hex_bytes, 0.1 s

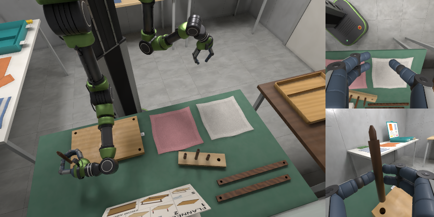R -507 822 333, -87 3 50, 50 1 87, 12, tips 0 -17 129, 12 12 131, -12 13 131. L 205 705 872, 0 100 0, 99 0 14, 36, tips 0 27 145, 12 -26 147, -12 -26 146. Base. Camera 1773, -3 80 60, 100 4 0

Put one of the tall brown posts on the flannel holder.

7C77FD80C800800800FFF800800800800800800800800800800800800800800800B70800800800800800800800800800800800800
